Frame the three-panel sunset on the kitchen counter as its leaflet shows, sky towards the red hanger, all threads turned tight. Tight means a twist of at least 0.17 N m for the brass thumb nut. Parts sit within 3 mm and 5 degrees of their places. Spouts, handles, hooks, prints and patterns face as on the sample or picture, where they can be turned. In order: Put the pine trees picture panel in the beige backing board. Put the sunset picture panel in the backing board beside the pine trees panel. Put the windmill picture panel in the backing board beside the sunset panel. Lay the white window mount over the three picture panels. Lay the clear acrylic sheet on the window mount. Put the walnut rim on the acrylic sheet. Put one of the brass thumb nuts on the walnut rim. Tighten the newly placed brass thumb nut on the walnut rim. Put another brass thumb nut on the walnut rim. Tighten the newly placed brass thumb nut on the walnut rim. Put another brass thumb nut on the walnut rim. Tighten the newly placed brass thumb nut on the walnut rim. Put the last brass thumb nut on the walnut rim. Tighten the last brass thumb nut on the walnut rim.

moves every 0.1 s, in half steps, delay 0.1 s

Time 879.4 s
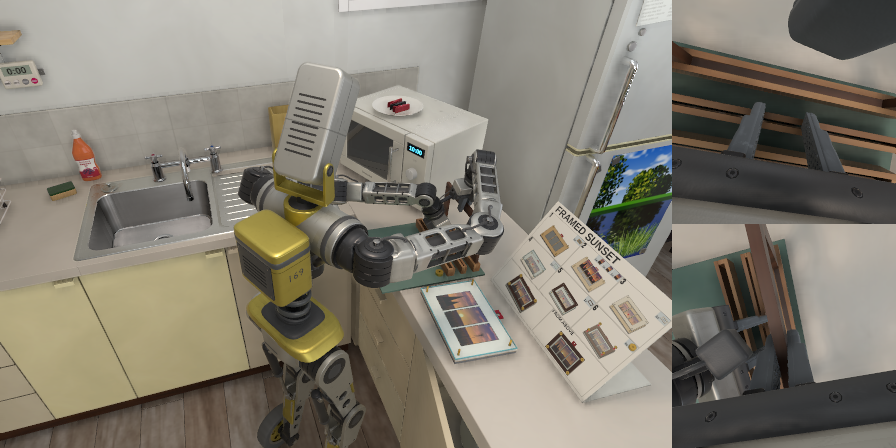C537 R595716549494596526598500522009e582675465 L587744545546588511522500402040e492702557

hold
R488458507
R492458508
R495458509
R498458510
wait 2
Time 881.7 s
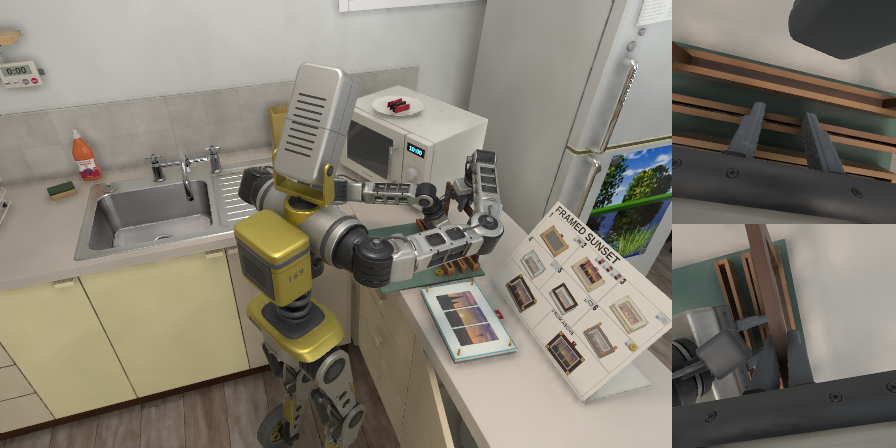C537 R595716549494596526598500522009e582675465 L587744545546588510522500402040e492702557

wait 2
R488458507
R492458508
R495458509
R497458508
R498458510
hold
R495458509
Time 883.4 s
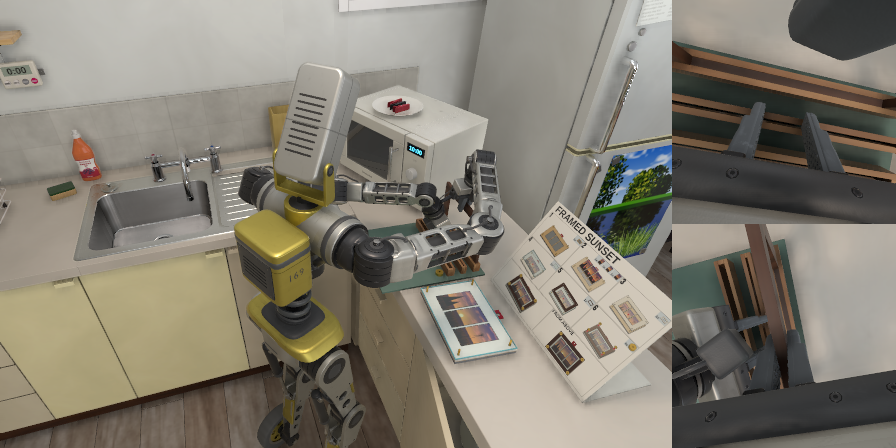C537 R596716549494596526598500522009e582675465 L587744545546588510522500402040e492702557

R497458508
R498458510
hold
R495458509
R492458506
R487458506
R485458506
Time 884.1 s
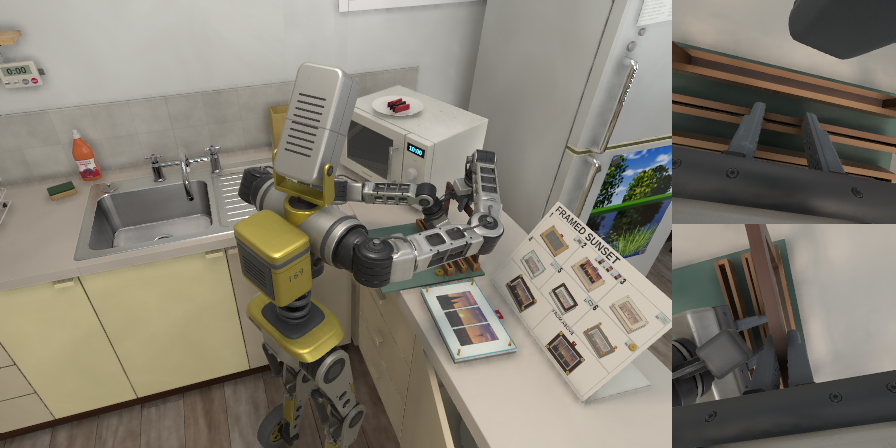C537 R596716549494596526598500522009e582675465 L587744545546588510522500402040e492702557

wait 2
R488458507
R492458508
R495458509
R497458508
R498458510
hold
R495458509
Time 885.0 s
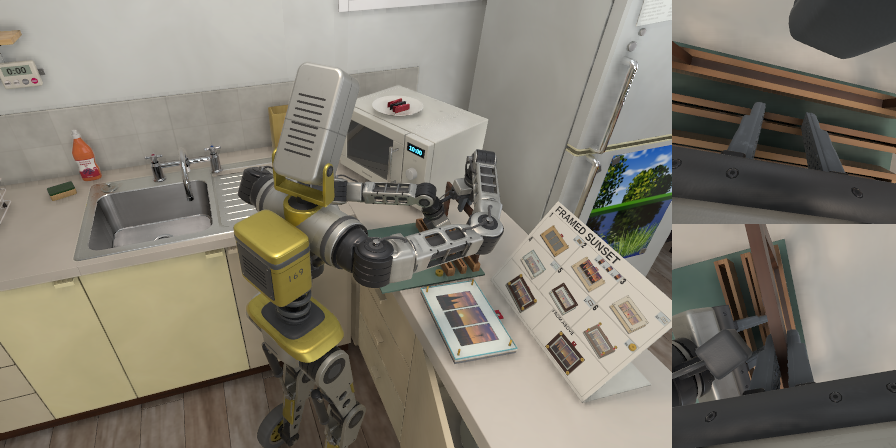C537 R596716549494596526598500522009e582675465 L587744545547588511522500402040e492702557

R492458508
hold
hold
R488458507
R485460506
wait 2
R488460507
R492460508
R495460509
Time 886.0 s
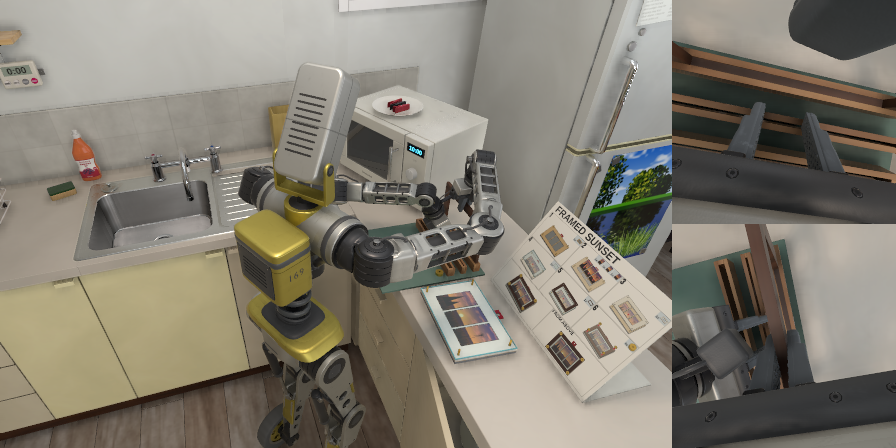C537 R596716549494596526598500522009e582675465 L587744545546588510522500402040e492702557

R497460508
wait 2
R495460509
R492460508
R488460507
R485460506
hold
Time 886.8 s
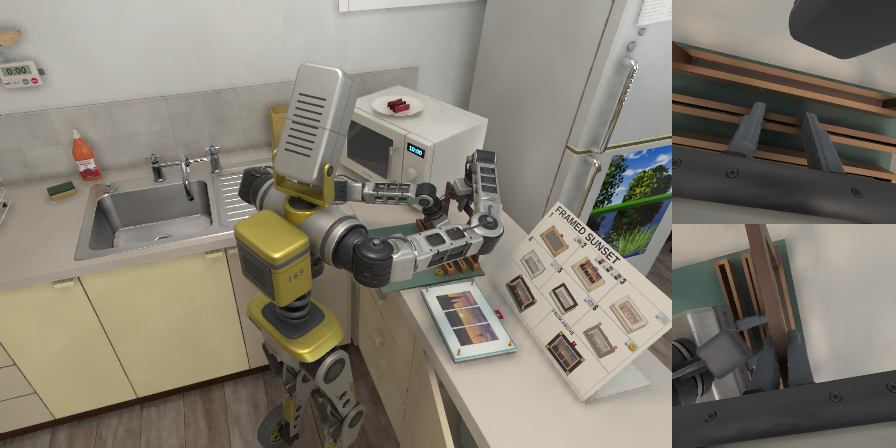C537 R596716549494596526598500522009e582675465 L587744545546588511522500402040e492702557

hold
R488460507
R492460508
R495460509
R497460508
R498460510
hold
R495460509
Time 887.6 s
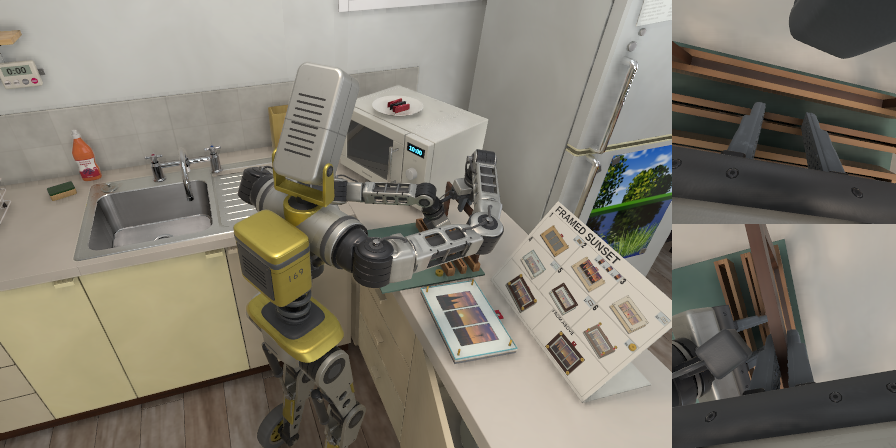C537 R596716549494596526598500522009e582675465 L587744545547588511522500402040e492702557

R492460506
R487460506
R485460506
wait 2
R488460507
R492460508
R495460509
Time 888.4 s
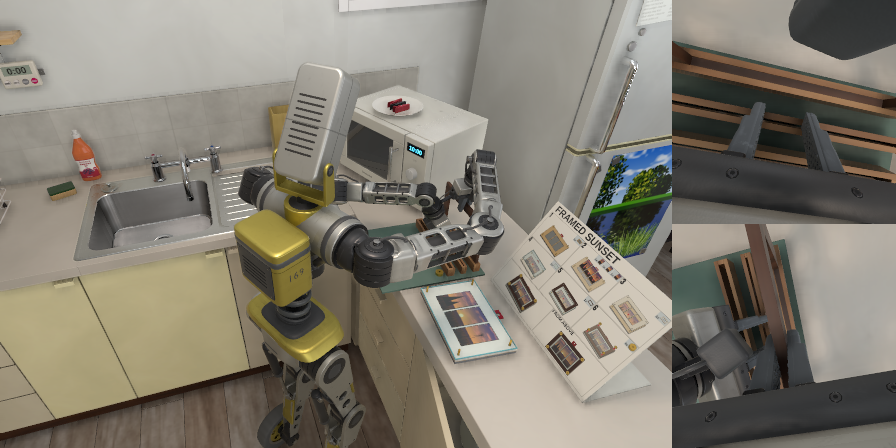C537 R596716549494596526598500522009e582675465 L587744545546588510522500402040e492702557

R497460508
R498460510
hold
R495460509
R492460506
R487460506
R485460506
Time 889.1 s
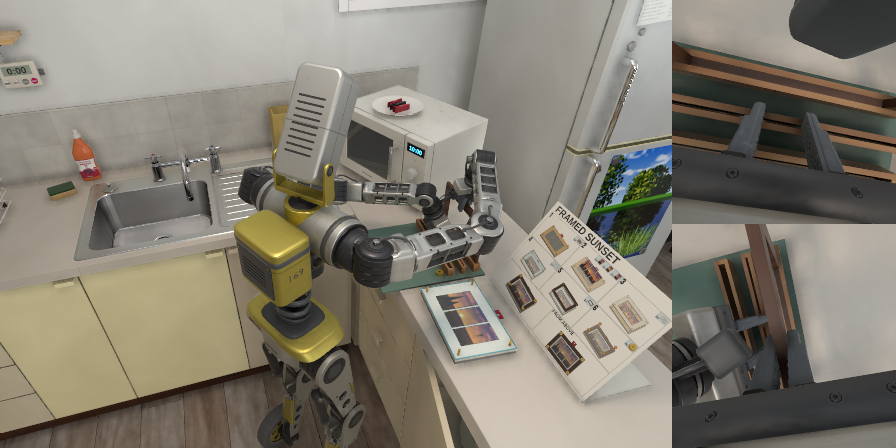C537 R596716549494596526598500522009e582675465 L587744545546588511522500402040e492702557

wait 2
R488460507
R492460508
R495460509
R497460508
R498460510
hold
R495460509
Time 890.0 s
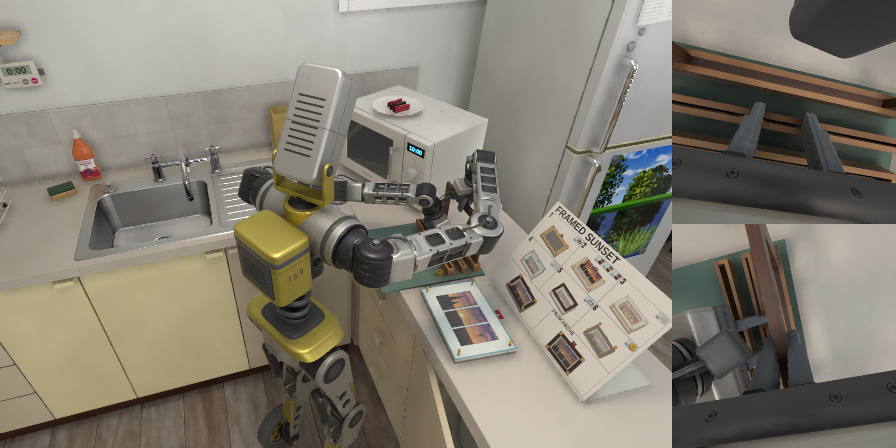C537 R596716549494596526598500522009e582675465 L587744545547588511522500402040e492702557

R492460506
R487460506
R485460506
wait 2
R488460507
R492460508
R495460509
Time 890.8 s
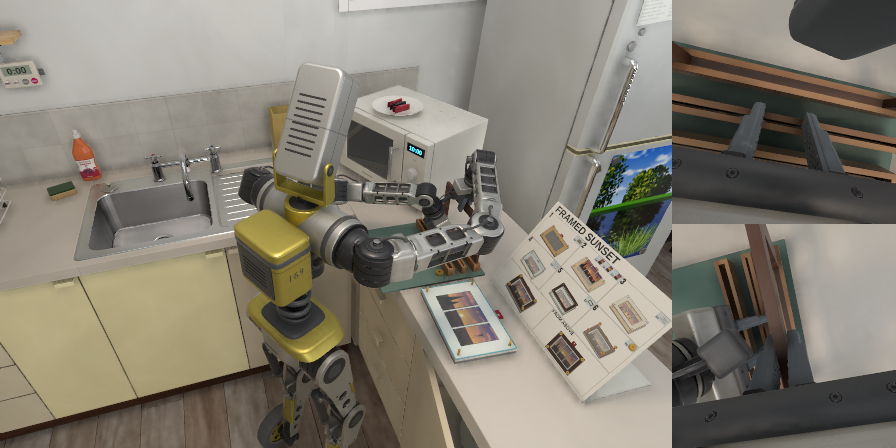C537 R596716549494596526598500522009e582675465 L587744545546588510522500402040e492702557

R497460508
R498460510
hold
R495460509
R492460508
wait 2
R488460507
R485460506
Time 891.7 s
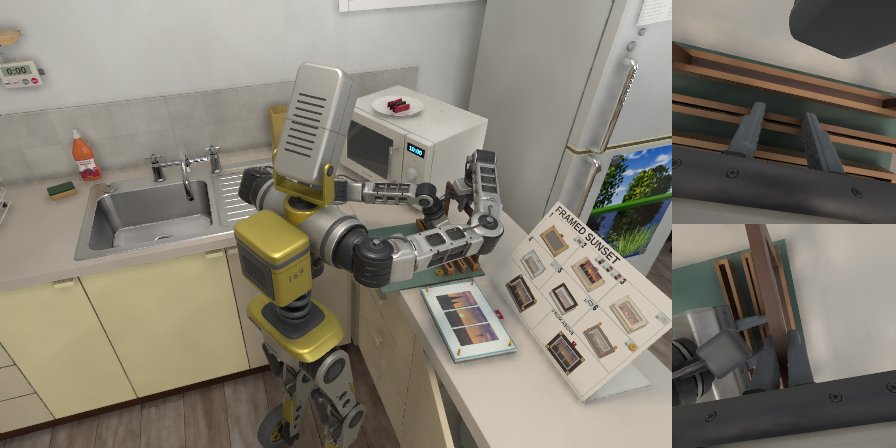C537 R596716549494596526598500522009e582675465 L587744545546588511522500402040e492702557

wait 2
R488460507
R492460508
R495460509
R497460508
R498460510
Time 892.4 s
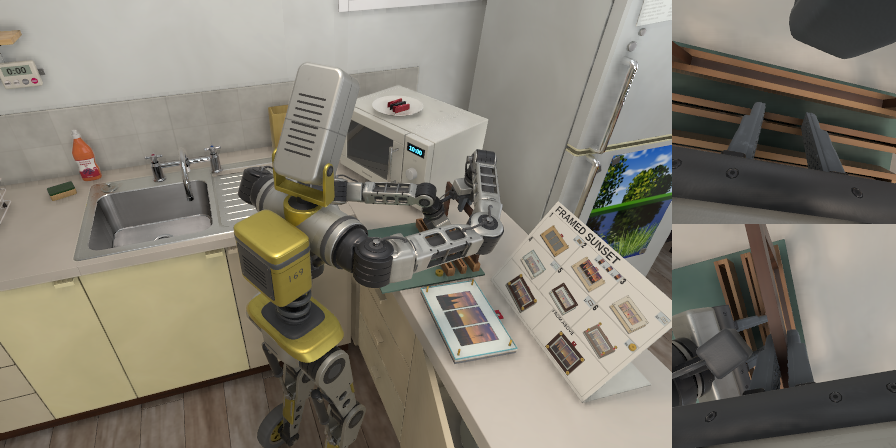C537 R596716549494596526598500522009e582675465 L587744545547588511522500402040e492702557

hold
R495460509
R492460506
R487460506
R485460506
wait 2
R488460507
R492460508
R495460509
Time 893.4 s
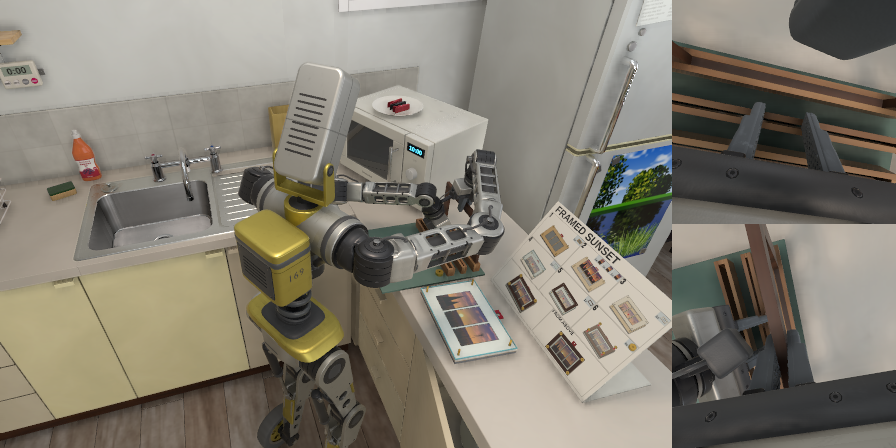C537 R596716549494596526598500522009e582675465 L587744545546588510522500402040e492702557

R497460508
R498460510
hold
R495460509
R492460506
R487460506
R485460506
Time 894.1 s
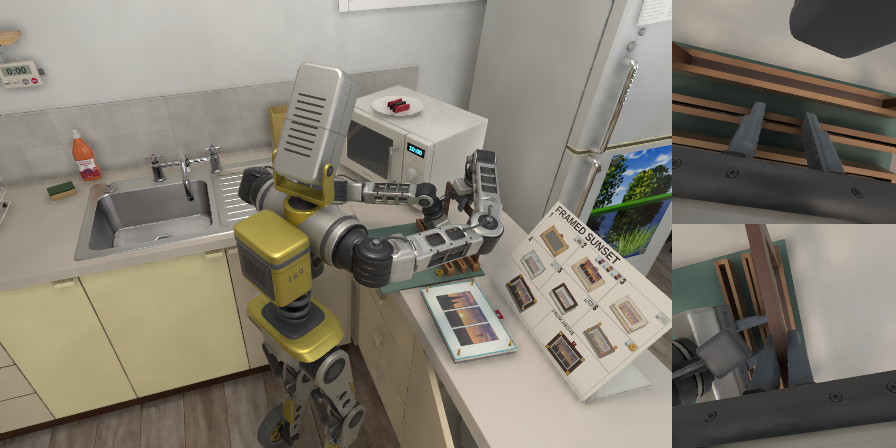C537 R596716549494596526598500522009e582675465 L587744545546588511522500402040e492702557

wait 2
R488460507
R492460508
R495460509
R497460508
R498460510
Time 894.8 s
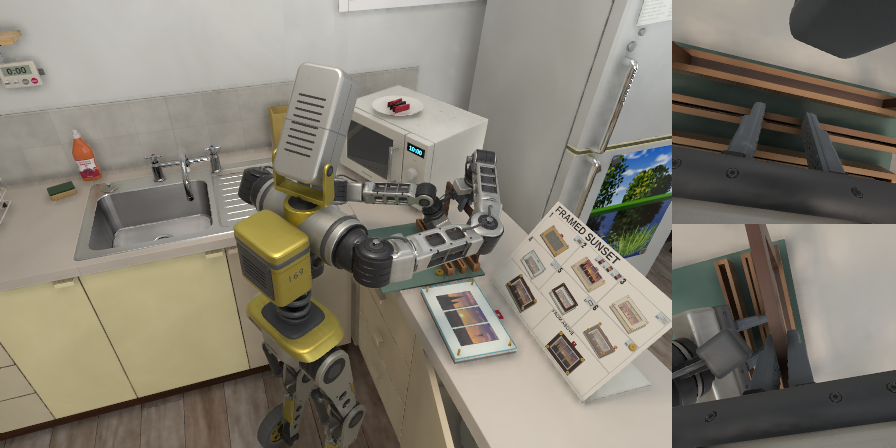C537 R596716549494596526598500522009e582675465 L587744545547588511522500402040e492702557

hold
R495460509
R492460506
R487460506
R485460506
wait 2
R488460507
R492460508
R495460509
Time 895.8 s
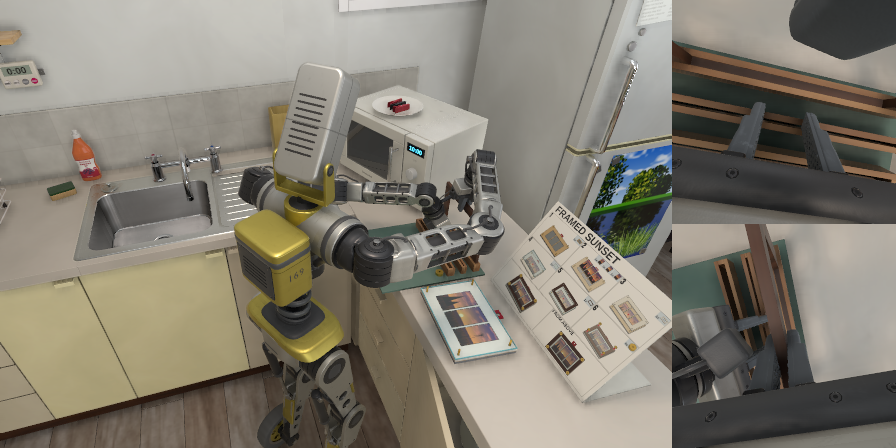C537 R596716549494596526598500522009e582675465 L587744545546588510522500402040e492702557

R497460508
R498460510
hold
R495460509
R492460506
R488460507
R485460506
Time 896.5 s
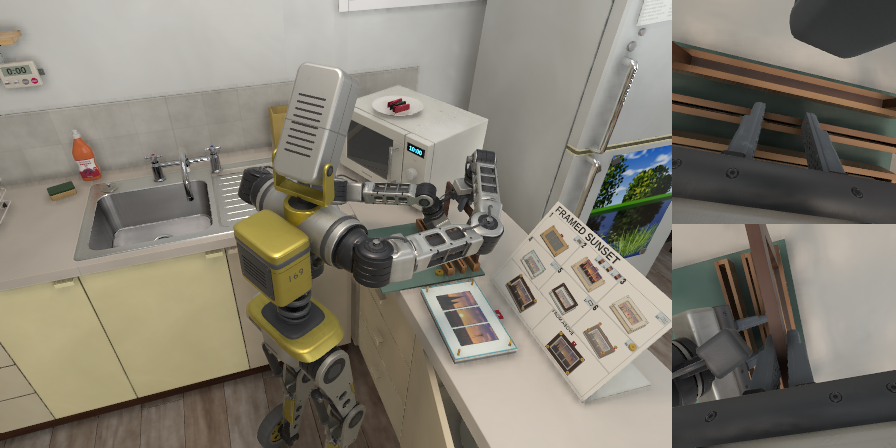C537 R596716549494596526598500522009e582675465 L587744545546588511522500402040e492702557

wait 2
R488460507
R492460508
R495460509
R498460510
hold
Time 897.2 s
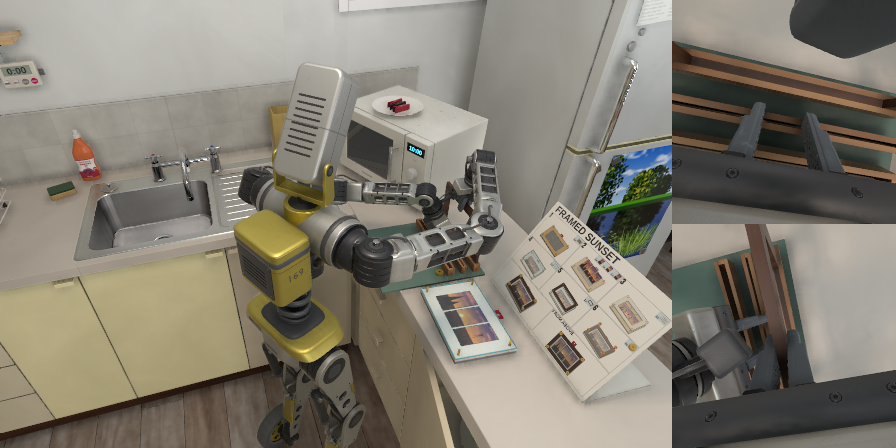C537 R596716549494596526598500522009e582675465 L587744545547588511522500402040e492702557

hold
R495460509
R492460508
hold
hold
R488462507
R485462506
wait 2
R488462507
R492462508
R495462509
